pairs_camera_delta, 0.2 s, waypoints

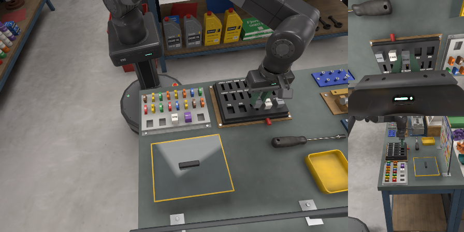R 271 -52 596, 8 51 86, -99 12 3, 21. Base. Camera 588, -9 -51 -86

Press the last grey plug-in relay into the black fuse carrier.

position x=+0 y=+2 z=+6 rotation rx=-0.1 ry=+0.0 rz=+0.0 grip=-21 | base forward=+0 left=+0 turn_left=+0.0
